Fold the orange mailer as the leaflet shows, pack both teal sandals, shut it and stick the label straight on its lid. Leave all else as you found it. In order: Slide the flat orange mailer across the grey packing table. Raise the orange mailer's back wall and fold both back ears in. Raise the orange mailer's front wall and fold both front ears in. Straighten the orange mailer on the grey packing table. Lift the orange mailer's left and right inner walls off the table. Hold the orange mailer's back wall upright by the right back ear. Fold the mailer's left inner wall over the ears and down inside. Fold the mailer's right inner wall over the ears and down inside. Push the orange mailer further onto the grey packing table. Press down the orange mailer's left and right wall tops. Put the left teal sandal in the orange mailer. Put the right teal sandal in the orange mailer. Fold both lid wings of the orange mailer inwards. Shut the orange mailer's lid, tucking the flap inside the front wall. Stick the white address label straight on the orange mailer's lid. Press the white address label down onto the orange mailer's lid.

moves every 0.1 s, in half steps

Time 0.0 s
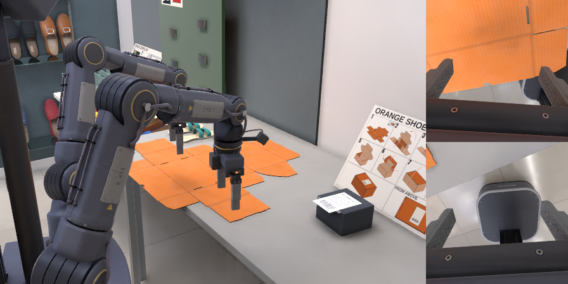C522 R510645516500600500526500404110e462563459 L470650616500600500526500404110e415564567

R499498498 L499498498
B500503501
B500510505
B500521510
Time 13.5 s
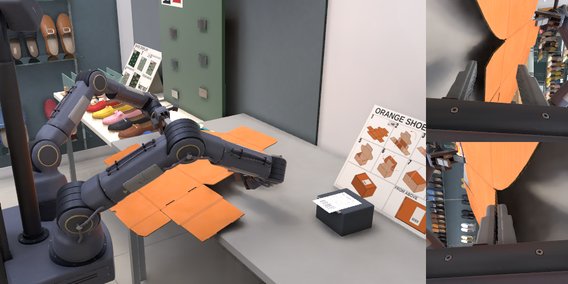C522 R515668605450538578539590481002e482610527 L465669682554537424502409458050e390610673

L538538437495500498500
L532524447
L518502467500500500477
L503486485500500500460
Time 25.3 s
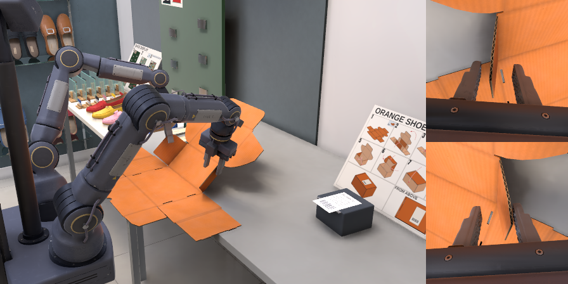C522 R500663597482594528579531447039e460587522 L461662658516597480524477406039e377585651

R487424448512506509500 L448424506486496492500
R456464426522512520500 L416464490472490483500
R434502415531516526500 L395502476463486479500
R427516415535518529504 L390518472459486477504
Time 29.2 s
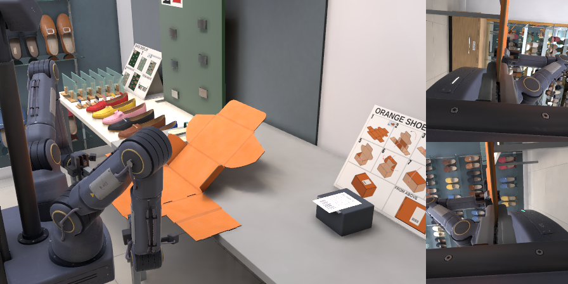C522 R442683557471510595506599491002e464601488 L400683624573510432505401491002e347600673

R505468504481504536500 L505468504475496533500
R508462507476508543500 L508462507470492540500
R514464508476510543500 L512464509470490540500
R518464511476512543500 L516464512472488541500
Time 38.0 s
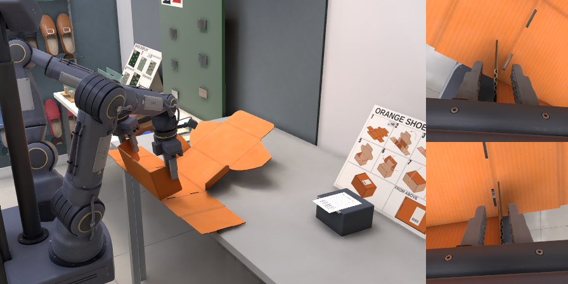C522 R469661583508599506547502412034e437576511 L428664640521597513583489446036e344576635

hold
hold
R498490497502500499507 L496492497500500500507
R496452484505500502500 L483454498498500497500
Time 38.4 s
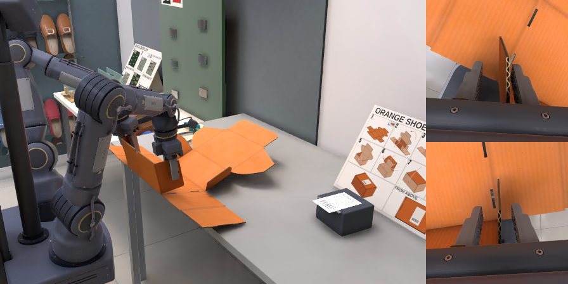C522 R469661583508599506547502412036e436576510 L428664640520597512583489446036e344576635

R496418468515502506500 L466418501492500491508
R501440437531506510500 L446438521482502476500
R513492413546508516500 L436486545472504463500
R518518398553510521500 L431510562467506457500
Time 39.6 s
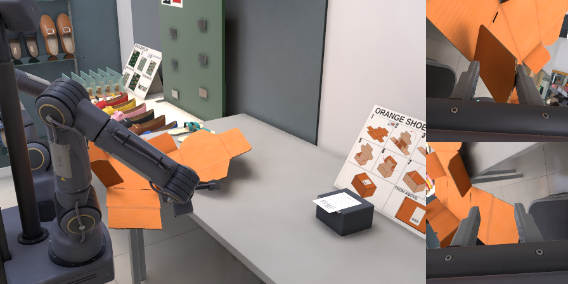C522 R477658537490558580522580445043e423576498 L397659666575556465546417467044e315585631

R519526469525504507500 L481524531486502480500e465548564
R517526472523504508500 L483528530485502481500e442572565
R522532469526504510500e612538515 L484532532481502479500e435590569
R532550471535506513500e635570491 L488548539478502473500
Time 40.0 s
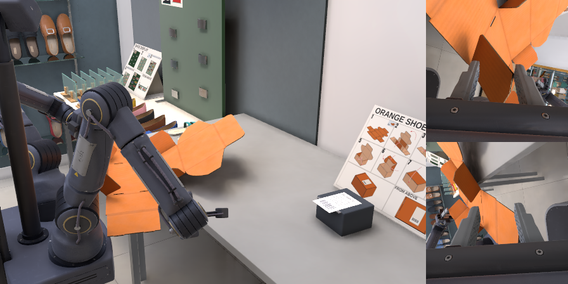C522 R481664530489542590515590460043e445581504 L393664673582538458531408477044e305600645

R543568474543508515500e645602464 L492566548475504468500
R552582473549508518500e640636442 L496582555472504463500
R554588474552510519500e608654419 L499588556471504461500
R538564481537508513500e558614431 L500564537480504472500
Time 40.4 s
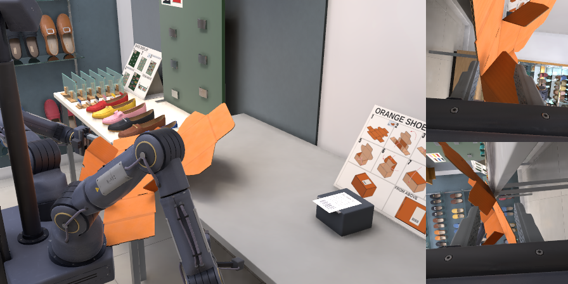C522 R492681524491507599502600493043e473607493 L392681684587506451505400496044e297635665

R516526491 L501526513491502489500
hold
hold
R497498499500500500500
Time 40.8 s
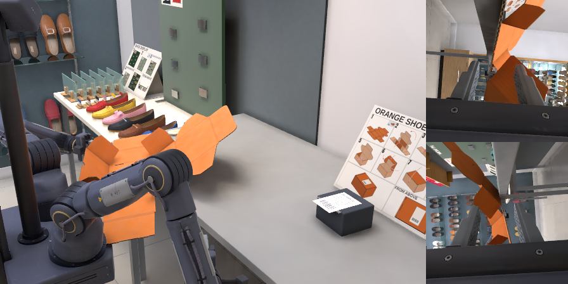C522 R494684523493500600500600500043e475613489 L392684686586500450500400500044e297642668

hold
hold
L499496498
hold
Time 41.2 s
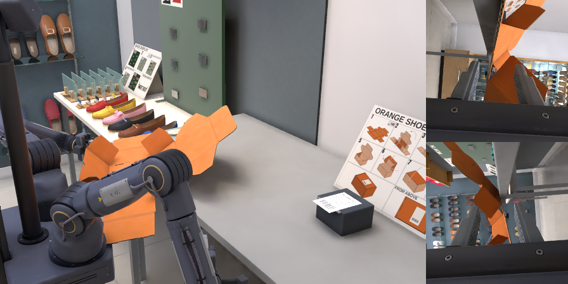C522 R494684523493500600500600500043e475613488 L392684686586500450500400500044e297641667

hold
hold
R460498506500508500500e475482480 L506500540500516500500
R419498516500514500500e461468471 L513500580500530500497
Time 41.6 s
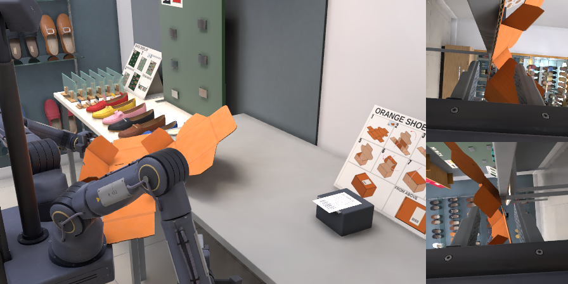C522 R488684524497500600500600500043e473612487 L393684692582500443500400500044e300643670

R405498519500516500500 L516500594500536500500
R410500516500514500500 L514500591500534500500
R413502512500514500500 L516498585500532500500
R420500513500512500500 L514498566500524500500e602566546
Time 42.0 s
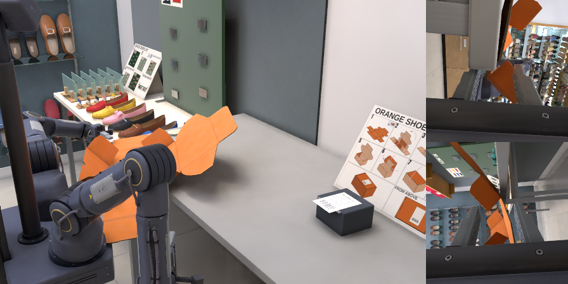C522 R470684528508499600500600501043e467607483 L395684707563499422501400502041e322655686

R429498512498510501500 L512498550e552552519
R523500501500496500500 L501502502500496500500e492490498
hold
L501502502
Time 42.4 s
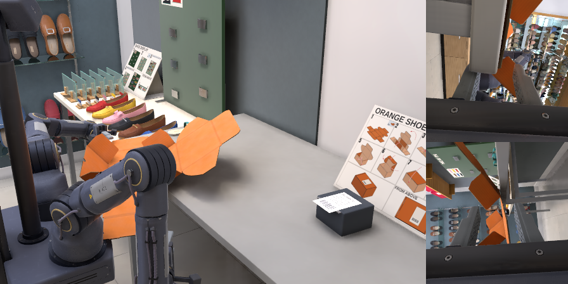C522 R471684528507499600500600501043e467608482 L395684707560499420503400503041e327657688

hold
hold
L502500503
L501500502
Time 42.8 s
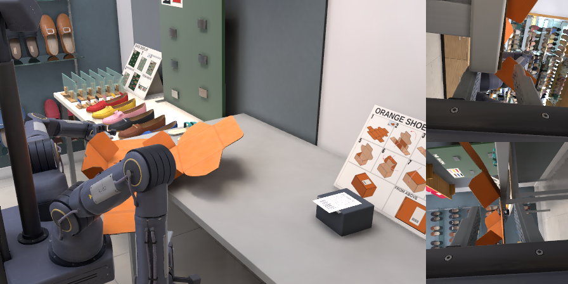C522 R471684528508499600500600501043e467608482 L395684707561499421502400503041e326657688

L498498501
L497498499502498499489
L492498491503490498500
L486496480505480497500
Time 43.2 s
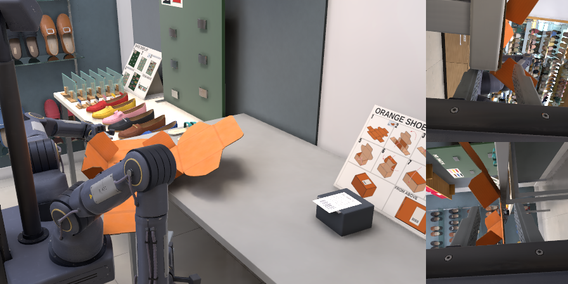C522 R471684528508499600500600501043e467608482 L395684706563499422501400502040e324656687

L490494469503474498500
L501496465502472499509
L513498465502472499500
L521498463502472499505
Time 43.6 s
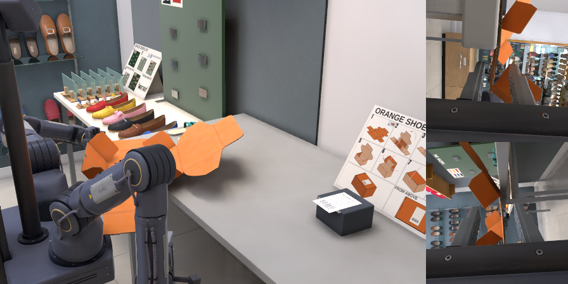C522 R471684528508499600500600501043e467608482 L396684699579500438500400499030e309650679

L526498460501474502500
L530498460500478500497e467476470
L534498463500484500500
L534500467
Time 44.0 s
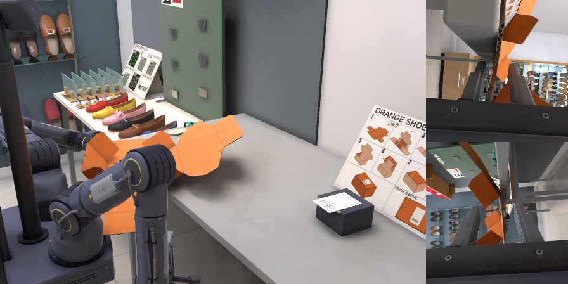C522 R471684528508499600500600501043e467608482 L402683691587500450500400499028e302646673

L524498477500496500500
hold
hold
L497500499500500500472
L499500498
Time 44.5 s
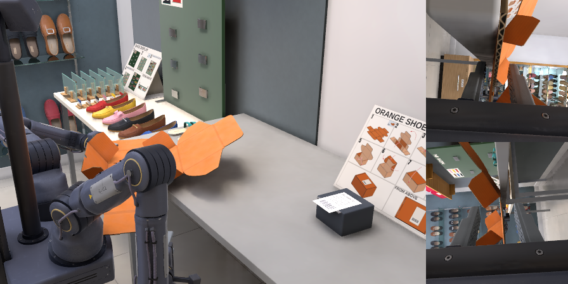C522 R471684528508499600500600501043e467608482 L404683689587500451500400499028e301646672

hold
hold
hold
hold
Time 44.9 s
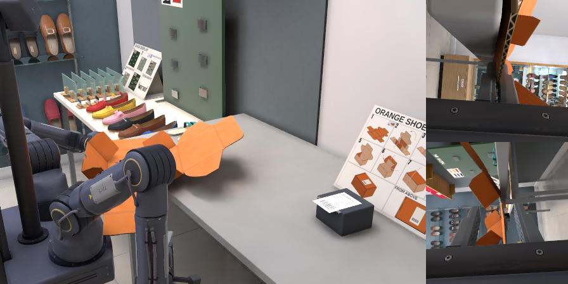C522 R471684528508499600500600501043e467608482 L404683689587500451500400500003e301646672

hold
hold
R518498495500498500466
R536498491500494500474 L499498498500498500500
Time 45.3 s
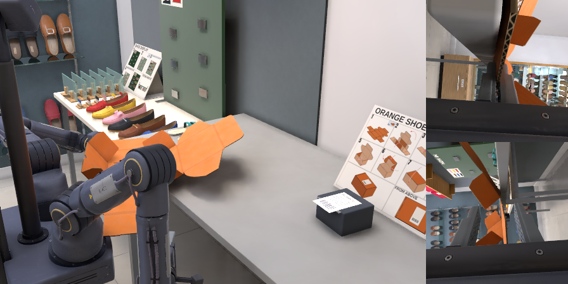C522 R472684528507499600500600501043e467608482 L404683689587500451500400500002e301646672

R543500492500492500500 L497498499500496500500
R543500492500492500483 L497498499500492500500
R543500492500492500500 L499500494500490500500
R543500492500492500509 L501500490500490500500
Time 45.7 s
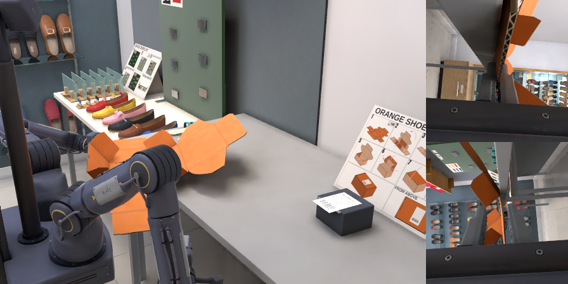C522 R483684526500500600500600500033e469609484 L404684688590500456500400500002e299645670

R542500493500494500500 L505498484500492500500
R543498492500494500509 L506498478502490499500
R541498491500492500500e507512496 L508498477502490499500
R539500492498492501500e503514489 L508498477500490500500
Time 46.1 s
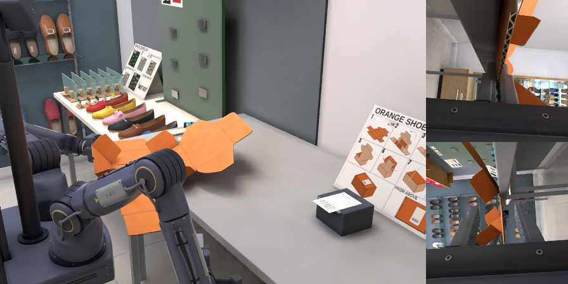C522 R492684524494500600500600500044e472612485 L406683683592501462500400499002e296645667

R524500493 L509498479500490500500
L510500481499488498500
L510500481499486498500
L507498484500488500500
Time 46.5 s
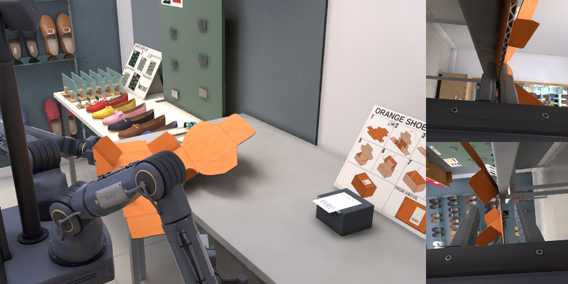C522 R494684523493500600500600500044e472613484 L408684679594501467500400500003e293645664

L506498490
R500500500
hold
hold
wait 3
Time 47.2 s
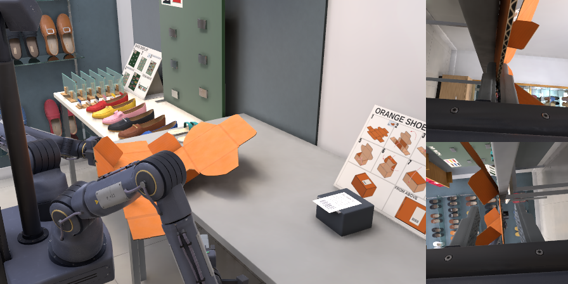C522 R494684523493500600500600500044e472613484 L408683678595501468501400499002e293645663

L501502502
hold
hold
hold
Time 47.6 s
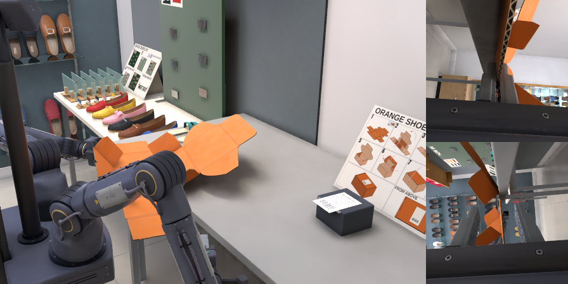C522 R494684523493500600500600500044e472613484 L408684678595501468500400499002e293646664

R462498501499500498503
R424498504499500498505
R407498506
R407500506502500499508
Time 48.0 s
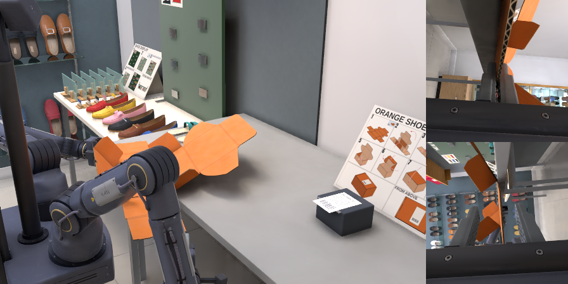C522 R479684525494501600500600499051e468609483 L408684678595501468501400499002e293646664

R406500505
R406498505
R405498507
R409500510500498500497
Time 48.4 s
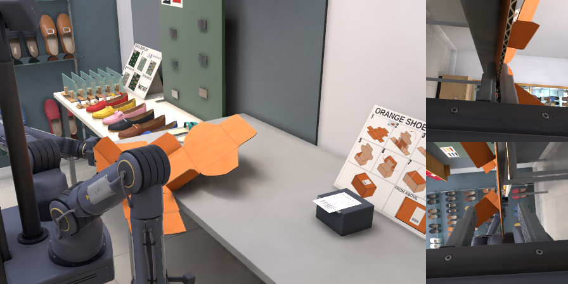C522 R462684526494500600500600500052e464607480 L408684678595501468501400499002e293646664

R426500523
R449500540
R470500553
R486500556500500500491
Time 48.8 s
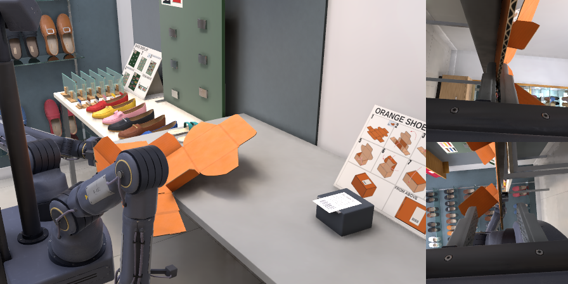C522 R450684536494500600500600500042e463607479 L408684678595501468501400499002e293646664

R496498537
hold
R500500500
R499500498498500501460
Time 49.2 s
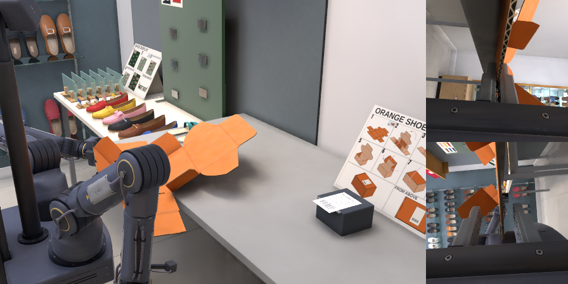C522 R450684539494500600500600500033e464607480 L408684678595501468501400499002e293646664

R499500498
hold
hold
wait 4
R502500499
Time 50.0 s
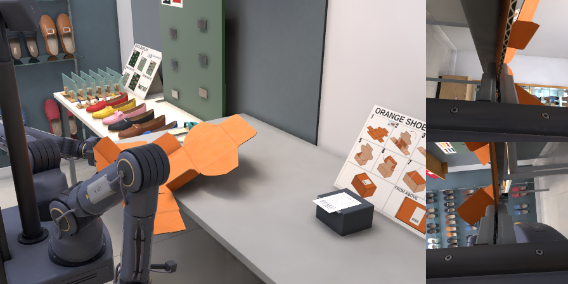C522 R450684539494501600500600499002e464606480 L408684678595501468501400499002e293646664

hold
hold
R499500498
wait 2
R503496498 L500498500500494500500
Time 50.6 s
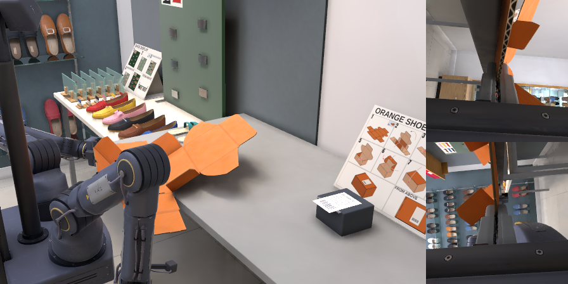C522 R450684539494501600500600499002e464606480 L408684678595501468501400499002e293646664

R507492496 L499498498
R516488496 L501500493502492499500
R527488494 L501500490501490497500
R540492494502502499500 L503500485499488498500
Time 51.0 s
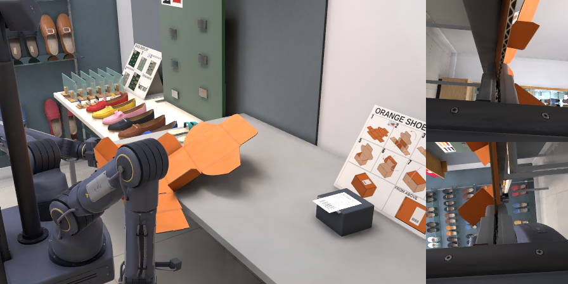C522 R453682538492501600500600499002e463604482 L409684677596500471500400499002e291646662

R552496494 L503498480500488500500
R561498493 L504498475500486500500
R568500494 L507498471500486500500
R572500494 L511500471500486500500
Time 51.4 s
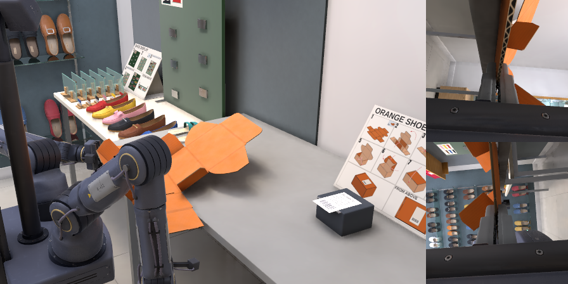C522 R465682537491501600500600499003e465604484 L410684672598501479500400499002e288649657

R576498496 L513500470500486500500
R575498499 L516500471500486500500
R576500501 L516500471500486500500
R570506502 L518500474500488500500
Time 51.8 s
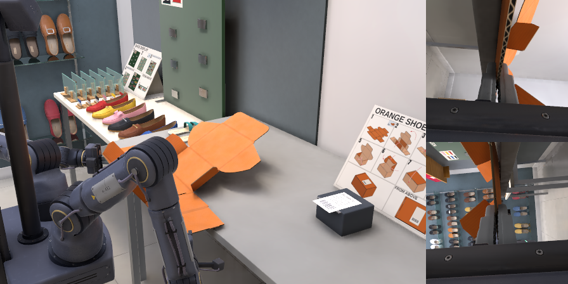C522 R479682536491501600500600499003e468606486 L413684666599501488501400499002e284656652

R564510503 L517500477500490500500
R550510504 L513500481500492500500
R538508502 L508498486500494500526
R522504502 L504498491
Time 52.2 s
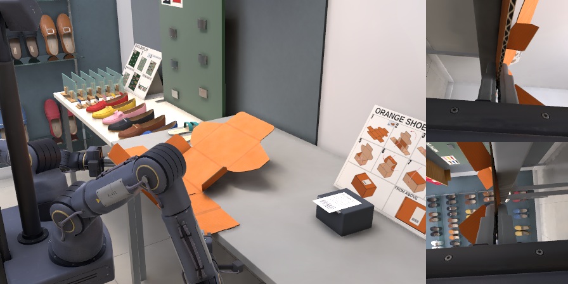C522 R492684537492500600500600500003e472610487 L416684661600501496501400499002e283663650

hold
R500500500500506500500
hold
L500500500
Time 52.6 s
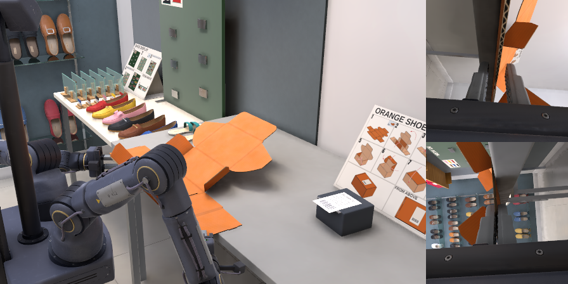C522 R493684537494500600500600500002e472610487 L416684661600501496501400499028e283664649

hold
hold
L496500505
L475500533500506500500e498454505
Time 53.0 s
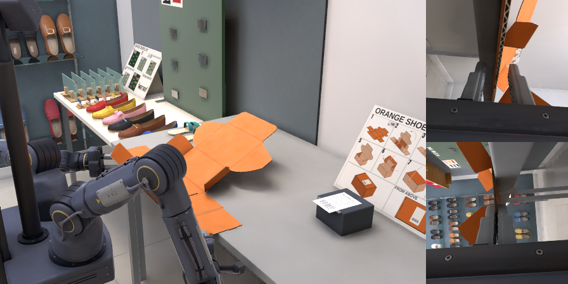C522 R493684537494500600500600500002e472610487 L416684661600501496501400499028e283663650

L454500558500514500497e507420517
L455498559499524498500e523414537
L469498547501532497500
L478498538502536499500
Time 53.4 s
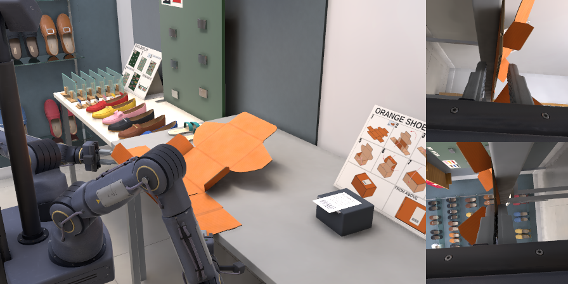C522 R493684537494500600500600500002e472610487 L408684672599500483500400500027e287647656

R500500500500500500500 L482500529500538500500
L486500524500538500500
L488500523500536500500
L492500514500522500500
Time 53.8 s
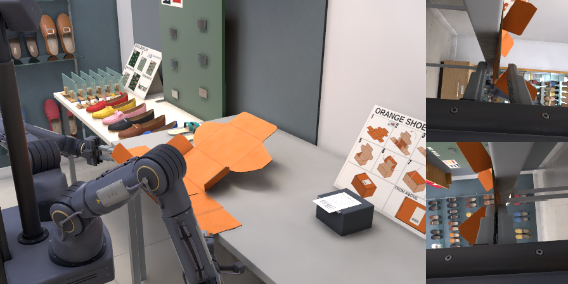C522 R493684537494500600500600500002e472611487 L404684679589501454500400499025e297644668

hold
L499498498500502500500
L499498498500500500474
hold
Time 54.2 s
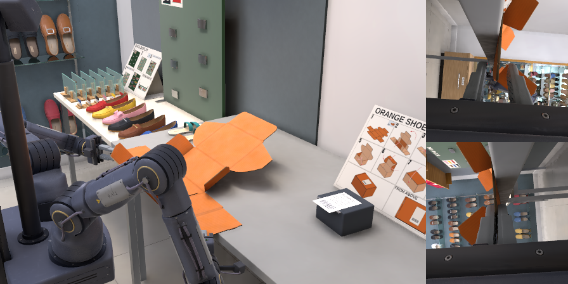C522 R493684537494500600500600500002e472611487 L404684679587501451500400499025e298644669

hold
hold
hold
hold
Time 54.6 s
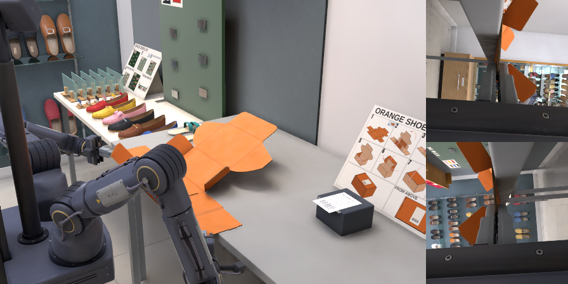C522 R493684537494500600500600500002e472611487 L404684679587501451500400499002e298644669

hold
hold
R498474501486502492500 L499472498513502507500
R498448501475504484500 L500446496525504516500
R496434505469504481500 L499436489531504519500
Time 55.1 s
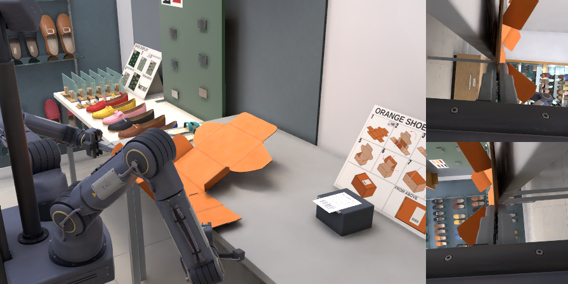C522 R493678537495513599507599487002e466602489 L404677679587513452508401487002e298636667

R495436507469502478500 L500434484532504521500
R495438512470502480500 L503436480531504519500e525384454
R493438516472502479500 L505438476531504519500
R490438519472500479500 L508438473531502519500
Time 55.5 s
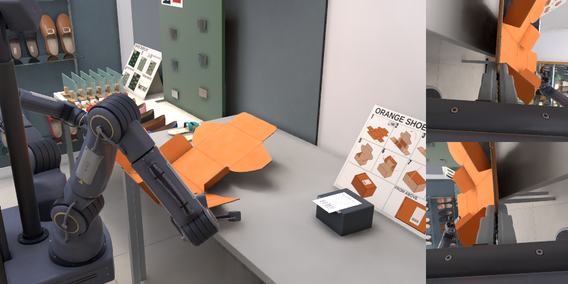C522 R492666540498534594519593467002e447584496 L405666676584534457520408466002e302611656

R488440523472500479500 L508440470530502520500
R485444527472500479500 L512444468529502518500
R484444529472500479500 L514446464529502518500e533432424
R481448531472500479500 L518450462530502520500e511460434
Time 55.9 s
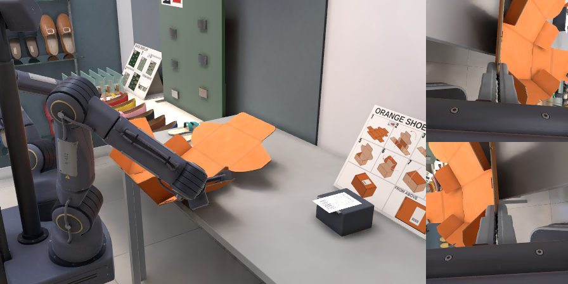C522 R489653546504557582533577445002e424575500 L408653669576557470535425444002e310592638

R479450532472500479500 L521452460530502520500e497480446
R477454536474498478500 L522454458530504520500e496490456
R475454542472498479500 L525454454530504520500
R471456546472500479500 L528458452528502521500
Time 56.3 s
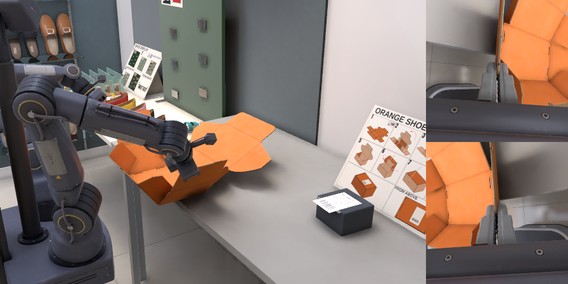C522 R484644553513571569542559431002e405575501 L412644662568572484543443430002e308589628

R467458551472500479500 L530462451528502521500
R463460557472500479500 L532466447528502521500
R463466560472498479500 L534470446528502521500
R461472561473498481500 L533476445528502521500
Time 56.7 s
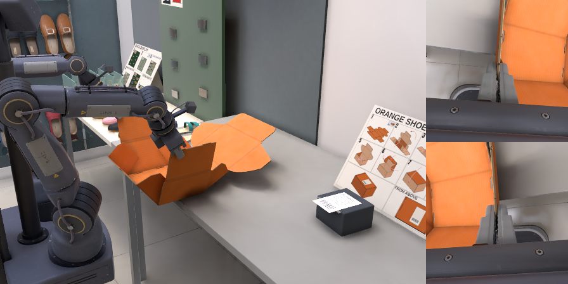C522 R477636564524583551549535420002e393576502 L418637651557582502550468420002e311586624

R460478564473498481500 L535478444528502521500
R459484566473498481500 L537484443526502522500
R458490567471498482500 L537488443526500522500
R457498570470498480500 L537494440529500523500
